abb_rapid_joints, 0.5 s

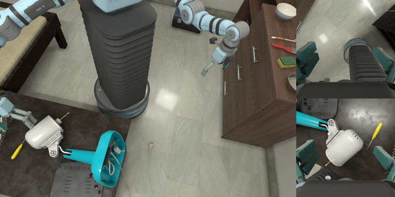R joints -3 75 51 102 -63 -15, 329 -642 185, 43 8 -90, -45 -85 -29, 120. L joints 69 0 46 0 -115 0, 552 212 282, 0 0 -100, 0 -100 0, 120. Torso joints 372. Camera 805 -392 966, -36 32 -88, 54 83 9
T_ROB_R: MoveAbsJ [-3.0,75.4,51.2,102.3,-62.8,-14.8], vmax, fine, tool0;
T_ROB_R: g_MoveTo 120.0;
T_ROB_L: MoveAbsJ [68.5,0.0,46.0,0.0,-114.5,0.0], vmax, fine, tool0;
T_ROB_L: g_MoveTo 120.0;
Set_torso [372.2];

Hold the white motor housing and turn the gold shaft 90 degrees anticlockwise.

T_ROB_R: MoveAbsJ [-18.1,74.6,57.1,121.5,-49.1,-2.6], vmax, fine, tool0;
T_ROB_L: MoveAbsJ [68.5,0.0,46.0,0.0,-114.6,0.0], vmax, fine, tool0;
